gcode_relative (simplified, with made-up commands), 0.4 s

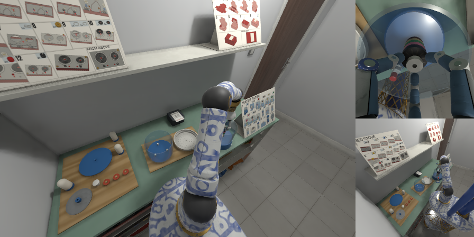R 341 -452 1017, 0 -1 -100, -81 -59 0, 44, tips 0 -29 146, 26 15 146, -26 15 146. Base. Camera 11 110 1622, 63 -36 -69, -50 -87 0

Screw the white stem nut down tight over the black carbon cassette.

G91 G1 X0.3 Y0.1 Z-0.7 A0.1 B0.5 C47.8 S44.8
M100 (thumb) 0.0 -0.8 1.0
